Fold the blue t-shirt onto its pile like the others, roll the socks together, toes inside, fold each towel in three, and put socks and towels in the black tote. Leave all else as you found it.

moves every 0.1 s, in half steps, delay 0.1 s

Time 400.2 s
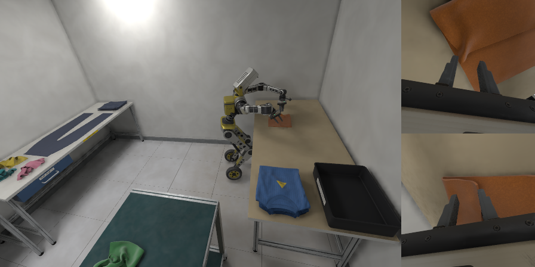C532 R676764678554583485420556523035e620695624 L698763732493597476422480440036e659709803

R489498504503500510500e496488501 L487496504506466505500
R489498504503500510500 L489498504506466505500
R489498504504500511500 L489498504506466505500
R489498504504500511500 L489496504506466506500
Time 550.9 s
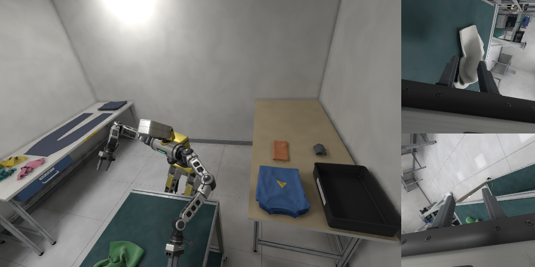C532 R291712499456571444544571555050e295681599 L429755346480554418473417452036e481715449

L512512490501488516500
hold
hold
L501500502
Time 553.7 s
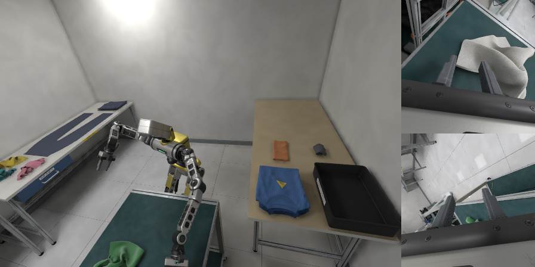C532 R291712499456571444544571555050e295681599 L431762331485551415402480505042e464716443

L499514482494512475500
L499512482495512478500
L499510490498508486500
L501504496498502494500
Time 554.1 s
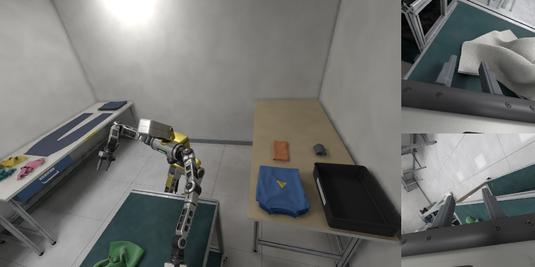C532 R291712499456571444544571555050e295681599 L431765327487550415401497514042e456720442

hold
L500498500
hold
hold
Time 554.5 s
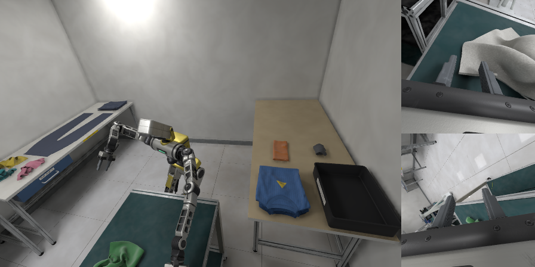C532 R291712499456571444544571555050e295681599 L431765327487550414401500515042e455721442

L499504498
L498510494
L496512495
L498512494
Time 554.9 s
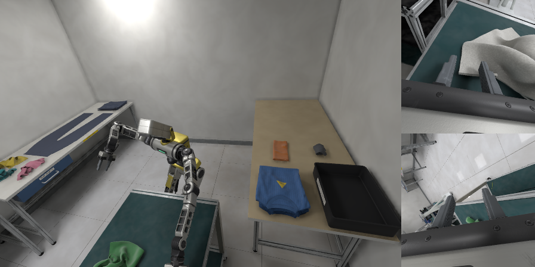C532 R291712499456571444544571555050e295681599 L431766326487550414401500515042e453722442

L498508492
L498512494
L499512498e476516505
Le487506504
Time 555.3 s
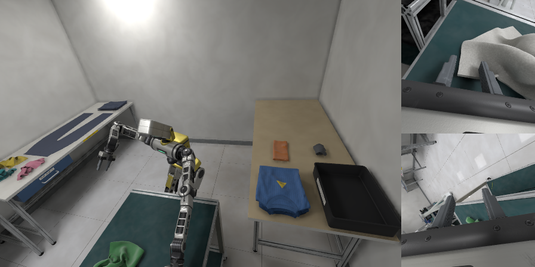C532 R291712499456571444544571555050e295682599 L430768325487550414401500515042e446727443

hold
hold
L502502501500500500491
hold
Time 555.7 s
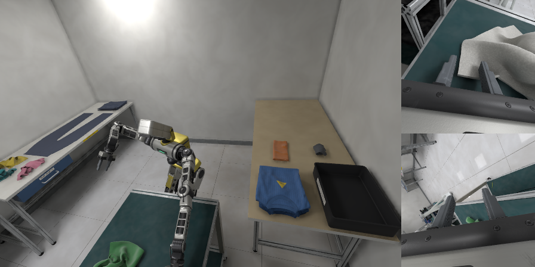C532 R291712499456570444544571555050e295682599 L430768325487550414401500515042e445727443

L502502499500500500491e494500502
L502502499e488502502
L502502499501500498491e492502502
hold
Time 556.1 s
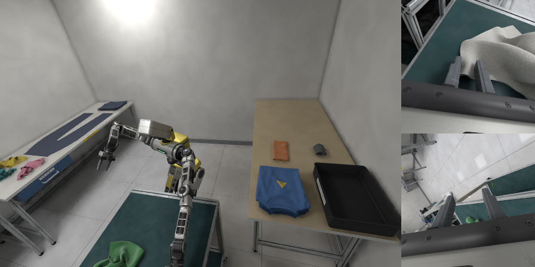C532 R291712500456571444544571555050e295681599 L430768325486550414401499515025e445727443

L502502499500498500493
L504502499500498500500
L504502501499500498496
hold
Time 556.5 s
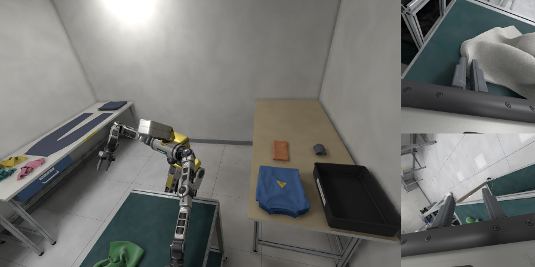C532 R291712500456571444544571555050e295682599 L430768325487550414401499515009e445727443

L502502499502500499497e495502504
Le489504504
hold
hold
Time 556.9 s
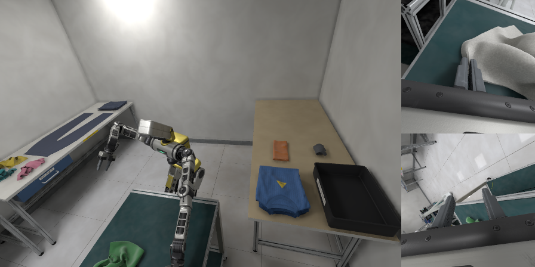C532 R291712499456571444544571555050e295682599 L431768325487550414401500515004e445727443

L500502500500500500500
hold
hold
hold
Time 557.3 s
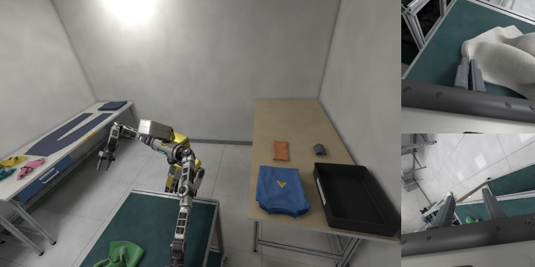C532 R291712500456571444544571555050e295682599 L431768325487550414401500515004e445727443

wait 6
L498492501
L499486504e542474495
L498484507e553470494
L500488508502500499500
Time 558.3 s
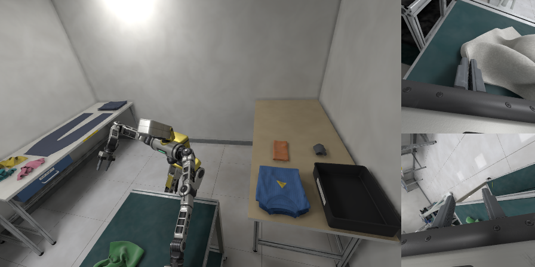C532 R291712499456571444544571556050e295681599 L431767326487550414401500515004e448725442

L498484507
L500484506
L500484506
L500484508502502499500
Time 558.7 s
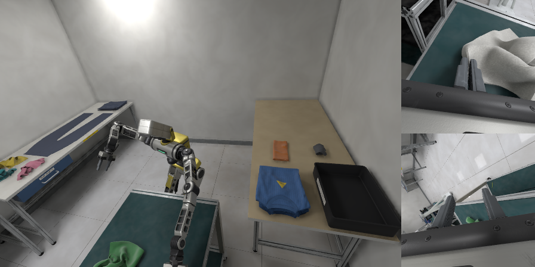C532 R291712499456571444544571555050e295681599 L430763327487551415401500515004e454720442

L497474511502502501500
L496464516504502501500
L498458520504502499500
L498458520504502499500
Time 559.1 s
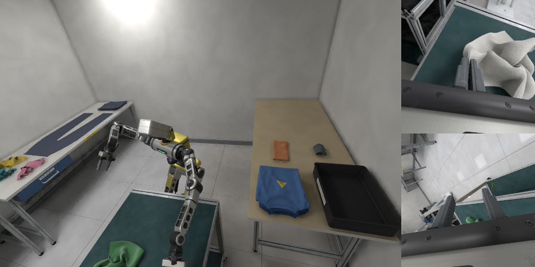C532 R291712499456571444544571555050e295681599 L430757330486553416401500516004e460715442

L497458518504502499500
L497458518504502499500
L496458520504502499500
L498458520504502501500
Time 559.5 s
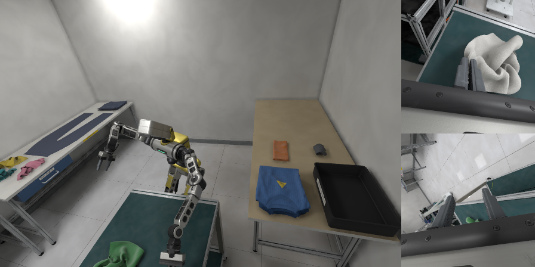C532 R291712499456571444544571555050e295681599 L430748334486555418401500517004e466709444

L497458518504504501500
L497458518e517478507
L496452522504502499500e518474511
L500446527504502499500e522476510
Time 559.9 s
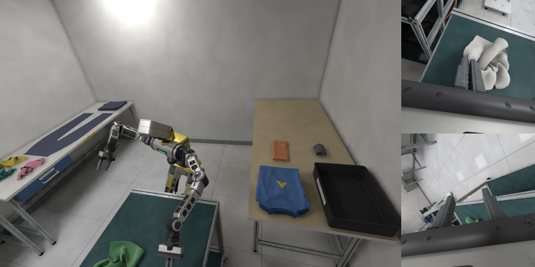C532 R291712499456571444544571556050e295681599 L429739338485557419402500519004e470704446

L501442529504502499500e522478512
L501442529504504499500e520478511
L500444527506504498500
L500442527
